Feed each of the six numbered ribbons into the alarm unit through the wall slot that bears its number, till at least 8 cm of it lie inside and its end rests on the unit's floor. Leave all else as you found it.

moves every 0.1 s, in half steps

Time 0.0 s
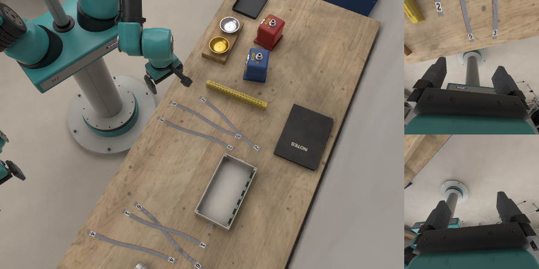C568 R361740308500600499422500437094 L468755400500600499422500438094

R500500500500500500460 L500500500500500500486
R505500498500506500460 L506500505498502499500
R515502496500514500460 L515498510499508497500
R533506496500528500466 L534494521495516496500
R553512492500546500500 L554492535492524494500
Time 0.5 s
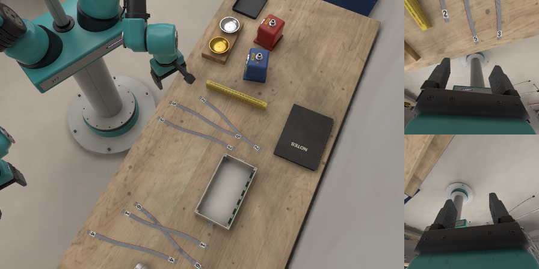C568 R367741307500600499413500451062 L474754403502600496417500445080

R570514490500562500500 L572490549487534494500
R582516487500574500500 L584488557486540493500
R587518487500578500500 L589488559485542495500
R588520485500580500500 L591488560485542495500
R585518486499580502500 L589488559482542496500
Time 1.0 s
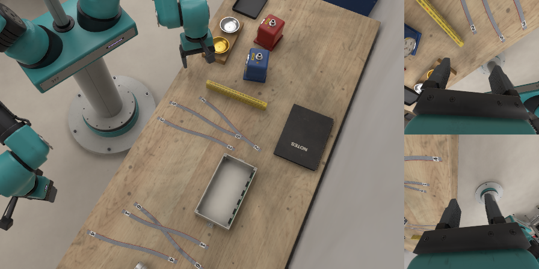C568 R389746303500600500402500521050 L497751419503598481402499480080

R587516487500578500500 L587486558481542497500
R585518486500576500500 L580488550486538497500
R585518486500578500500 L566490542489530499500
R587520487500580500500 L548494530491522500500
R587520487498580499500 L530496521494516499500
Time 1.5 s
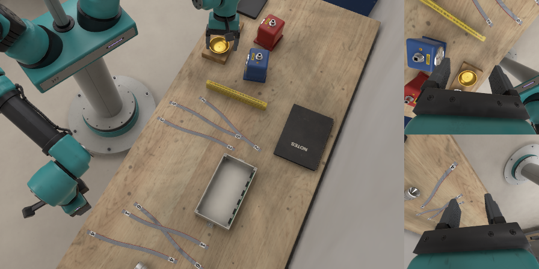C568 R413750299500600500444499583050 L516748430497595469400500509080

R587524487498578499500 L515498510
R587524487500578500500 L505500503500502500500
R588528485500580500500 L502500501
R588530485499580502500
R582542487499576502500
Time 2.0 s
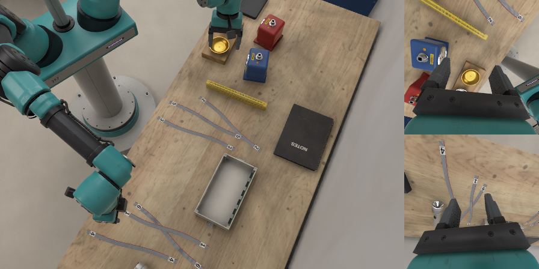C568 R437758294499600501516499599050 L517748431496595468401500512080

R577562489498570499500
R557572492498552499500
R529572494500526500500
R508558497498508499500
R502540501
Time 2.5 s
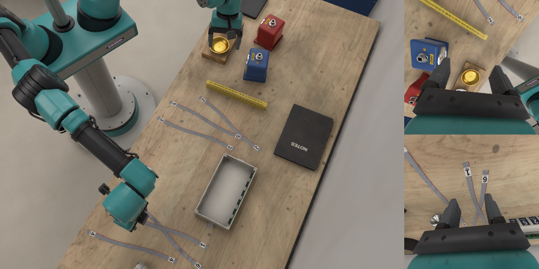C568 R447775293500600500546500589050 L517748431496595468401500512080

R500522500
hold
hold
hold
R499514502500498500465
R496528503500496500500
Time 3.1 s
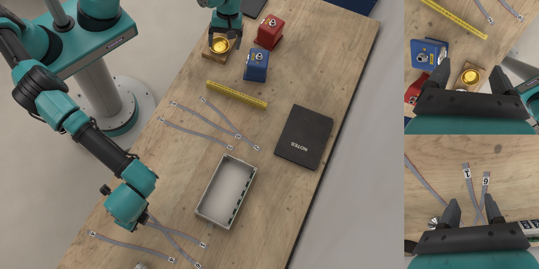C568 R447778293500600500545500589046 L517748431496595468401500512080

R497538501502496501500
R497538501500496500500
R499534502
R500518500
R500510500
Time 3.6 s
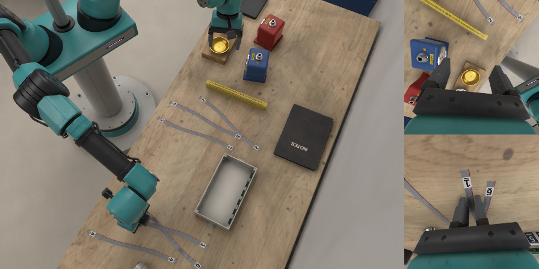C568 R447787293500600500543500590015 L517748431496595468401500512080

hold
hold
hold
R502502501500500500493
R502506501
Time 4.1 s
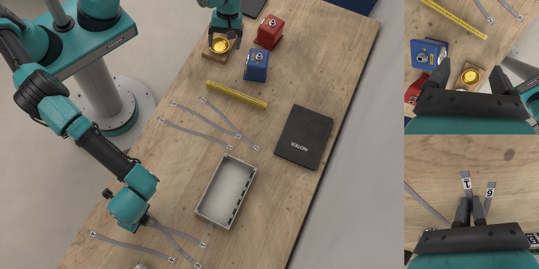C568 R447787293500600500543500590007 L517748431496595468401500512080

R500510500
R500500500
hold
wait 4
R500500500500500500497
hold
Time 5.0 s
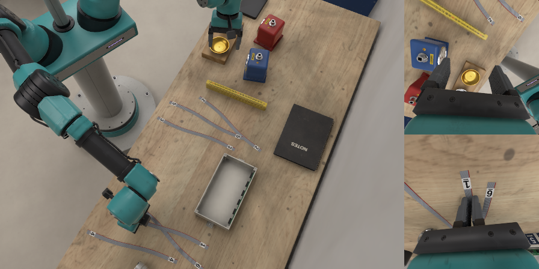C568 R447788293500600500543500590002 L517748431496595468401500512080

R500502500
hold
R500500500
R500492500500500500497
R500480500
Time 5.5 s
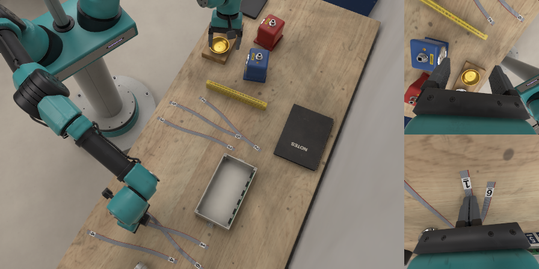C568 R447786293500600500543500590001 L517748431496595468401500512080

R500456500
R498434499
R496406503500498500500
R491388509502494501500
R484380519500488500500
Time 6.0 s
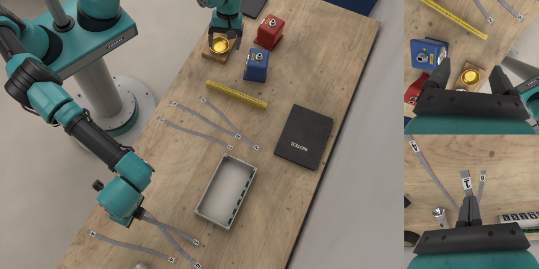C568 R446763295500600500540500592000 L517748431496595468401500512080

R477386529500482500500
R473388538500474500500
R472396544502466501500
R482408551502446501500
R496426558500426500500
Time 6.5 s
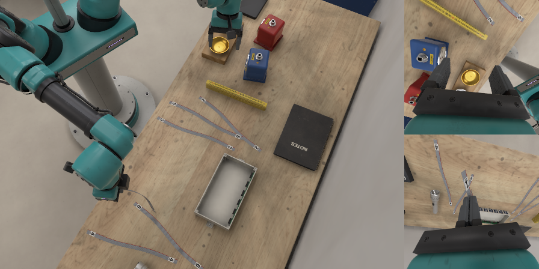C568 R440735307500600500503500600000 L517748431496595468401500512080

R507448559500416500500
R515462556502412501500
R521478553502410501500
R524484552501408498500
R527490549503408499500
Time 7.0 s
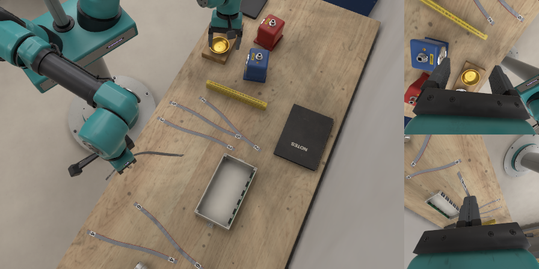C568 R445727322500600500426500567000 L517748431496595468401500512080

R528496547502410501500
R530500548500410500500
R532500549500408500500
R533504545501408498500
R535508542501410498500
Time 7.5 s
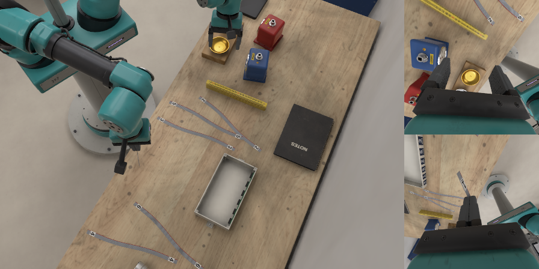C568 R454727335500600500401500486000 L517748431496595468401500512080

R542514541500410500500
R546522538502412501500
R554536531502414501500
R563552522501420498500
R570572503501442498500
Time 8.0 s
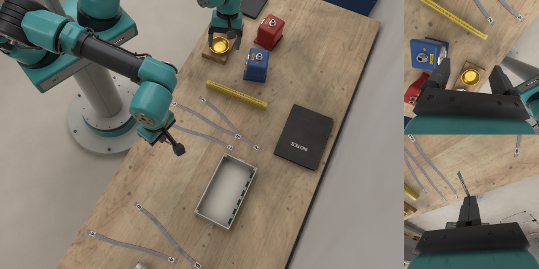C568 R469737343500600500441500420000 L517748431496595468401500512080

R573588487500466500500
R569602478500480500500
R562604479498488499500
R550610480498494499500
R539612484
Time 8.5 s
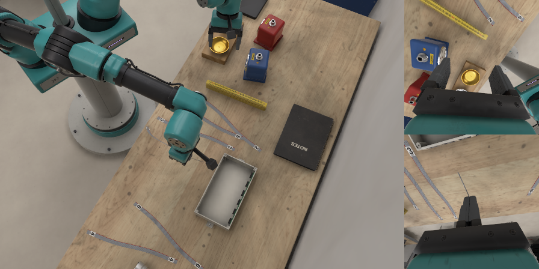C568 R486765337500600500454500411000 L517748431496595468401500512080

R529606487501500498500
R520592496
R510566498498500499500
R505542503
R504524506
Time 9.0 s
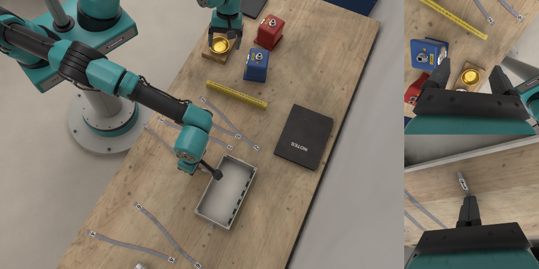C568 R490785336500600500454500411000 L517748431496595468401500512080

R505516512
R506508514
R507506517
R507506517
R508508515
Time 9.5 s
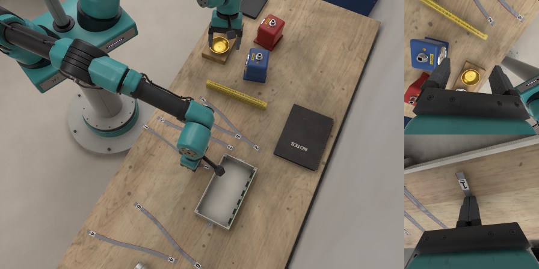C568 R492787341500600500454500411000 L517748431496595468401500512080

hold
R501502503
hold
hold
R504498502500502500500
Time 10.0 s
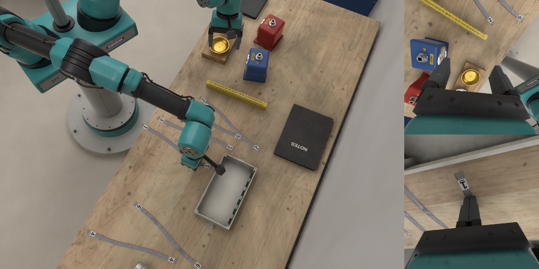C568 R492787341500600500454500411000 L517748431496595468401500512080

R506494501500506500500
R510490498500512500500
R513490495500516500500
R513492497500516500500
R510496498500512500500
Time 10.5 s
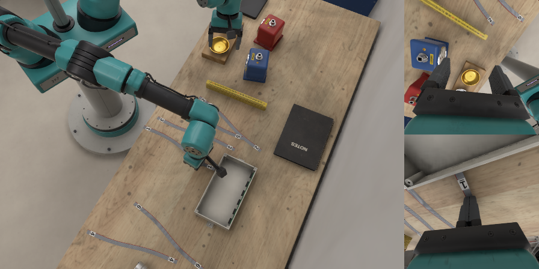C568 R495785341500600500443500418000 L517748431496595468401500512080

R505498498500506500500
hold
hold
hold
hold
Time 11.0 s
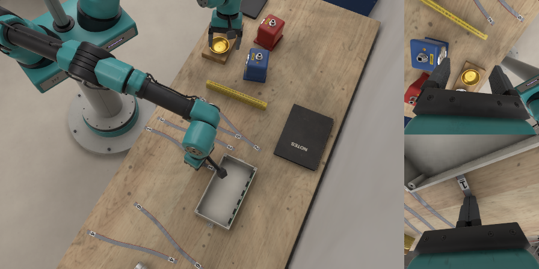C568 R495785340500600500442500419000 L517748431496595468401500512080

hold
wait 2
R503500499
R508500497
R511502496
R506502496
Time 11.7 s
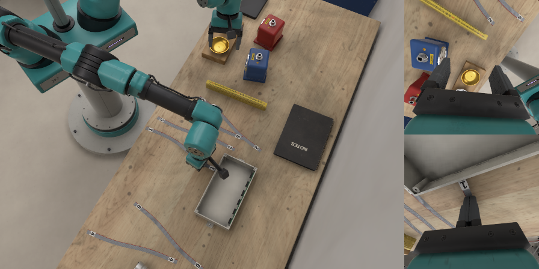C568 R497785340500600500442500419000 L517748431496595468401500512080

hold
hold
hold
hold
hold
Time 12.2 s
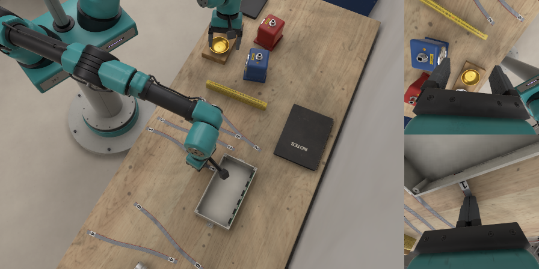C568 R497785340500600500442500419000 L517748431496595468401500512080

hold
hold
hold
hold
R517504493495500493500
R532506485489500486500
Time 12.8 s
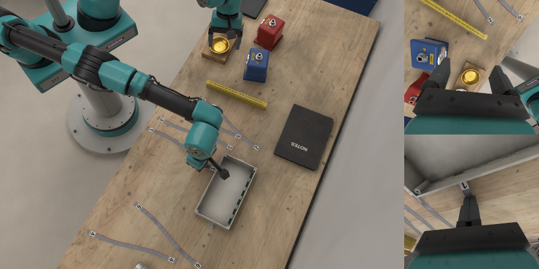C568 R498785339502600498442500419000 L517748431496595468401500512080

R526506488493500488500
R512502495496500494510
R503502499499500497509
hold
hold
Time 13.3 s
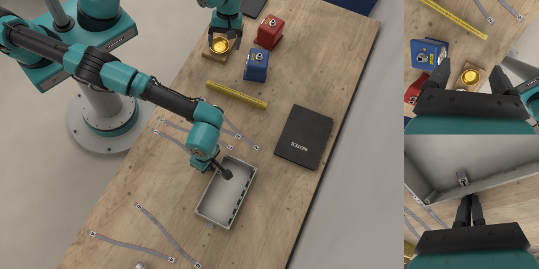C568 R502786337508600494442500418008 L517748431496595468401500512080

R500498500500500500512
R495494502
R483490507500498500519
R465488516501494503500
R451488523503488504500
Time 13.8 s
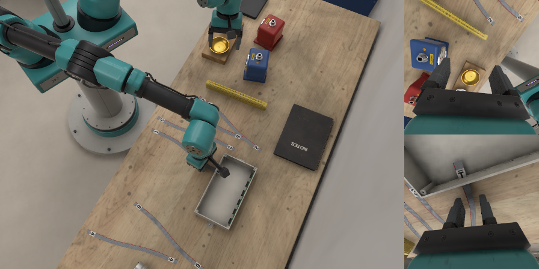C568 R498785339508600495444500417032 L517748431496595468401500512080

R445492526503484504500
R446494525502484505500
R460496518502486505500
R477498511503492504500
R489500504
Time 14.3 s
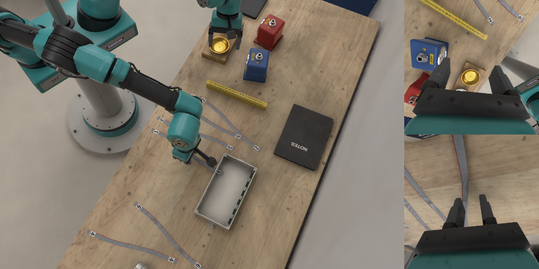C568 R486783345505600497455500411032 L517748431496595468401500512080

R497500501
hold
hold
R501502503500506500483
R504502506501514503500
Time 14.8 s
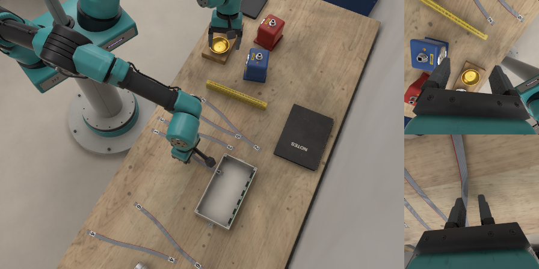C568 R486784346504600498452500412023 L517748431496595468401500512080

R506504510503520504500
R505508512503526504500
R505506509503526504500
R505506509503522504500
R503508508501516503500
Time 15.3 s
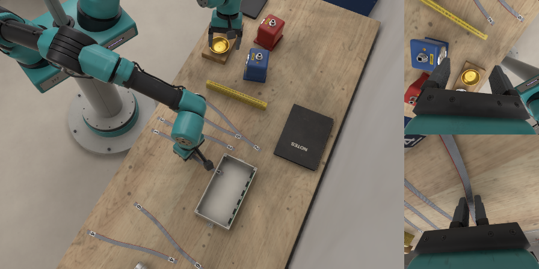C568 R487785348500600500434500425015 L517748431496595468401500512080

R503508504501510503493
R502510501
R500512500
hold
hold
R500502500
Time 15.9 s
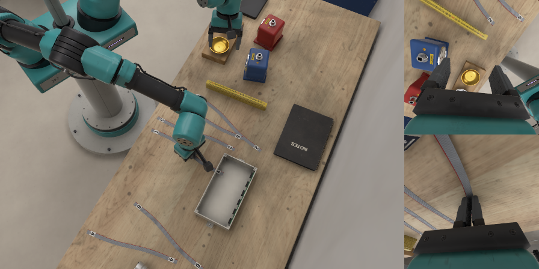C568 R488788349500600500432500427006 L517748431496595468401500512080

hold
hold
hold
R500502500500500500497
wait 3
R502500496
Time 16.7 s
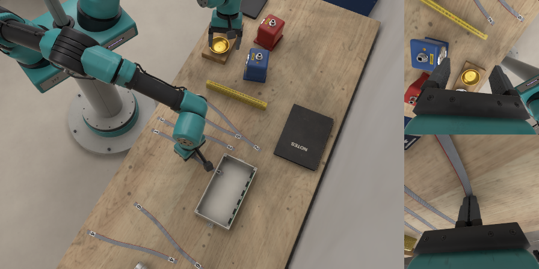C568 R488788349500600500432500427001 L517748431496595468401500512080

R507498495498498499497
R517496488497496496500
R528494480496494494500
R532496476495494493500
R536496476494492495500
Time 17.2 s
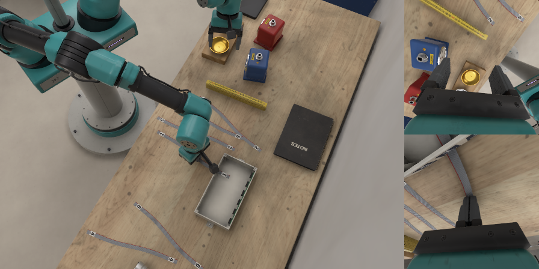C568 R493786345504600497435500424001 L517748431496595468401500512080

R537498474494492495500
R537500474495492493500
R531500477496494494500
R520500486497496496500
R511500492497498496500
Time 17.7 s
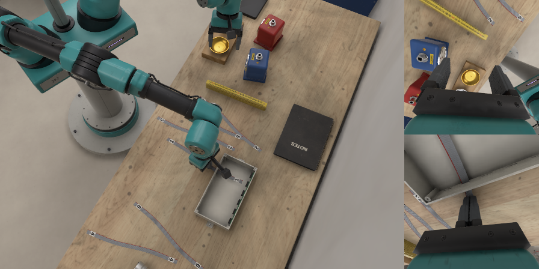C568 R501786338508599494440500420001 L517748431496595468401500512080

hold
hold
hold
R500500500500500500515 L499500497497502501500
R500498500 L496500494496504500500
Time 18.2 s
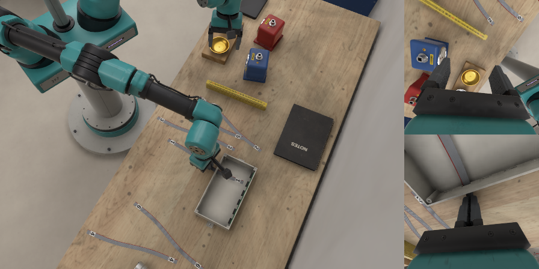C568 R502786338509599493440500420007 L517748431496595468401500512080

R500488500 L495500491493508501500
R496470503500500500535 L495500488490512502500
R493444505500498500500 L495500491493510501500
R489422508500494500500 L496500494496506500500
R482410518500476500500
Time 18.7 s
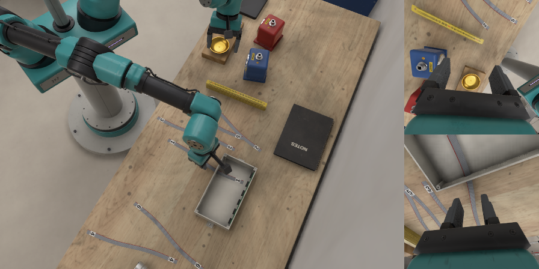C568 R501775339510599493442500419042 L516748429493592462402500520080

R474408525501454503500
R472428531503434504500
R471458532503420504500
R472474535501412503500
R473482533501412503500
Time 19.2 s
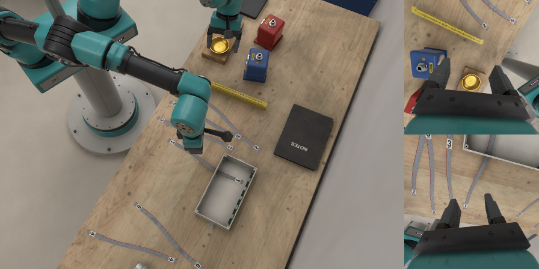C568 R493758348510600500502500400050 L516748429492592462402500520080

R473488533501412503500
R473492531499412502500
R475496532498412504500
R475498532498410504500
R476498531499410502500
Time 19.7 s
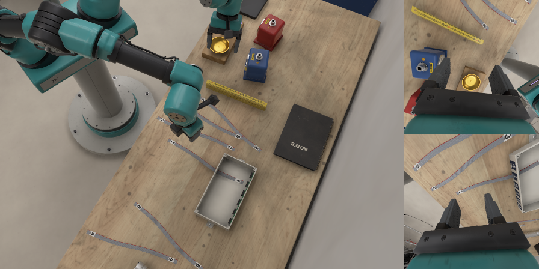C568 R486756357504600505577500436050 L516748429492592462402500520080

R474498530497412501500
R476500531497414501500
R475504532497412501500
R473506531497410501500
R473506531498412499500
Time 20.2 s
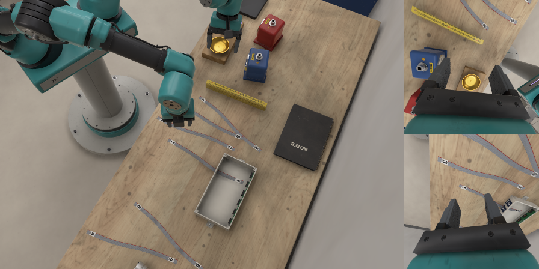C568 R479757366499600503599500516050 L516748429492592462402500520080

R476510531498412499500
R476516531498412499500
R476534531499416497500
R478552527499424497500
R485562517499452497500
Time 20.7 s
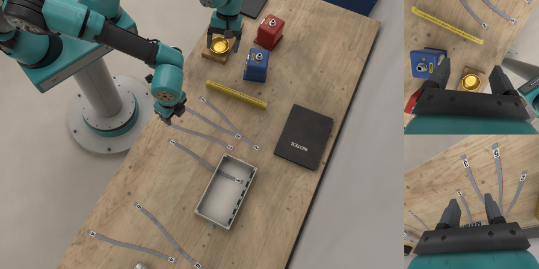C568 R473765374500600500557500582050 L516748429492592462402500520080

R494564508500480500500
R497552501500494500500
R500530500
R500512500
R500504500
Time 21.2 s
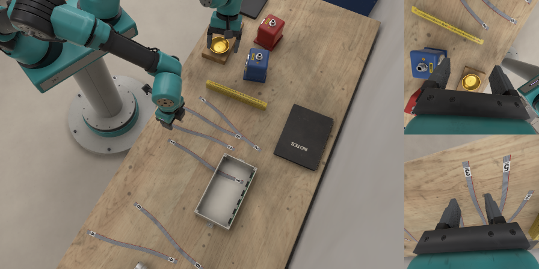C568 R472776375500600500549500587050 L516748429492592462402500520080

hold
hold
R502512501500498500465
R504526500500494500500
R503536499500494500500
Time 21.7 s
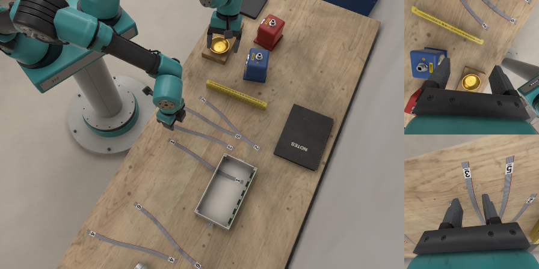C568 R473780375500600500547500588037 L516748429492592462402500520080

R503540499500494500500
R502532501
R500520500500500500485
R500516500
R500516500
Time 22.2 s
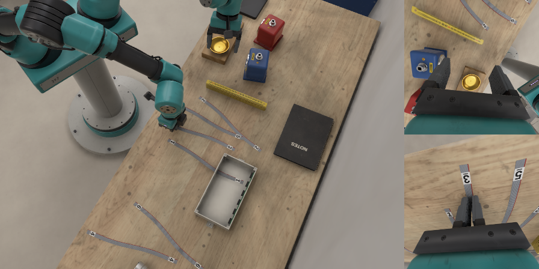C568 R473787375500600500545500589007 L516748429492592462402500520080

hold
hold
R500504500
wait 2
R500502500500500500497
R500500500
